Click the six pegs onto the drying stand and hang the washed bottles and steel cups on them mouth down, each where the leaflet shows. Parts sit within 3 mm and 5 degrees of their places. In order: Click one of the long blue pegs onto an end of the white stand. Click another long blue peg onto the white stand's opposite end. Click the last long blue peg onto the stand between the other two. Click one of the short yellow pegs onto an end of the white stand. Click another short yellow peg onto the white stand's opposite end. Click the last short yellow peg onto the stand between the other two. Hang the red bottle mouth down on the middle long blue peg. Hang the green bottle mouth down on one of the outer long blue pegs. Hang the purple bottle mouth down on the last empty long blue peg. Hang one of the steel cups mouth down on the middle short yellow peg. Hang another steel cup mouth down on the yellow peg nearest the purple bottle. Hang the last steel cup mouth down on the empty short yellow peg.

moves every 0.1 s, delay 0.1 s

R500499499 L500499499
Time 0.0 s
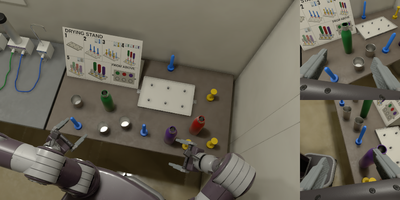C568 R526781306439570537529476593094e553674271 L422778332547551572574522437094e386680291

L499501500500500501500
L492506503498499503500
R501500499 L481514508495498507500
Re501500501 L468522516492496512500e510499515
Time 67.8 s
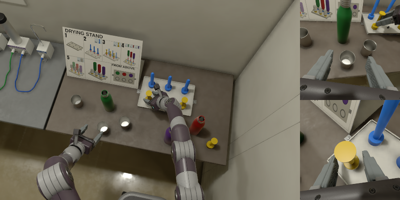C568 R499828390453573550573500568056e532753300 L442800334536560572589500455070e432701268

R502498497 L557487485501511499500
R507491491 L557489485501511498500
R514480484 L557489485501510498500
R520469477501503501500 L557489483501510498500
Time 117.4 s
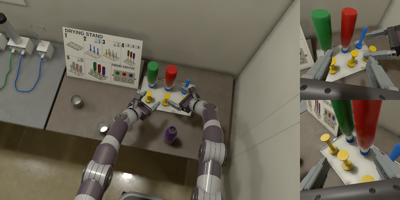C568 R532807384443557559572500569094e555733295 L506789365558551563573502432073e456720273

L513507441497515502500
L513505441497515502500
L512504441497515502500
L513506446497515502500
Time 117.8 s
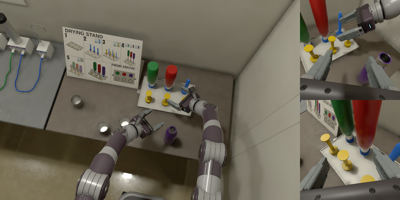C568 R532806384443557559572500569094e555733295 L511791338569555547556501417073e455712265

L516511457497514502500
L518515473498511501500
L518517488498509501500
L513513497499506501500
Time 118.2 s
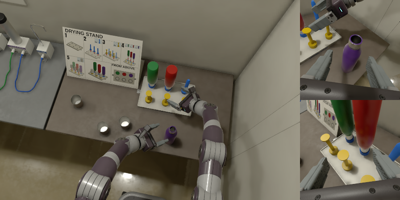C568 R532807384443557559572500569094e555733295 L517797329574557536544500410073e457711266

L506506499
hold
hold
hold
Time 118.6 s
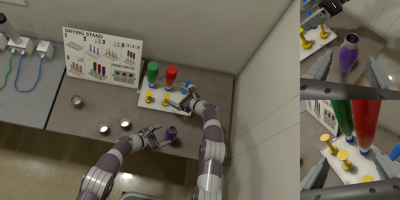C568 R532807384443557559572500569094e555733295 L519799329574558534542500409073e458712268

hold
hold
L500499501
L500499501
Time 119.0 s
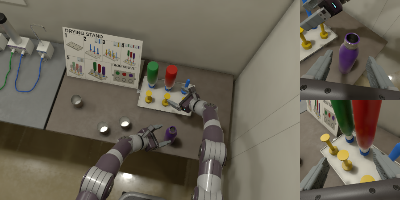C568 R532807384443557559572500569094e555733295 L519799329574558534542500409073e458712268

hold
hold
L506506502500500500522
L513513505
R500499499 L519521507
